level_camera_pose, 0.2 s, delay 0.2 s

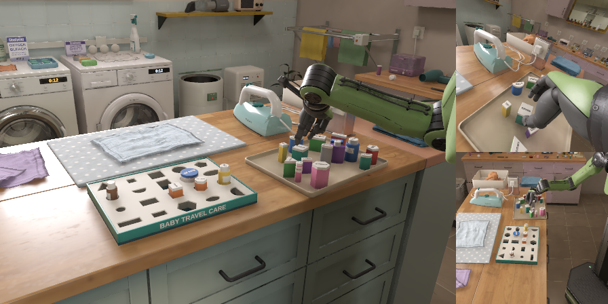R 210 372 994, -22 95 22, 61 -4 79, 42, tips 15 19 124, 24 75 125, 7 75 125, -10 40 66. Base. Camera 467, 1 39 92, 100 -2 0
R552593498478595522561496579042t500500500i500500500m500500500r500500500 B500500500

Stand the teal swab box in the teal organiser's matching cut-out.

Rr500500499 B502500493
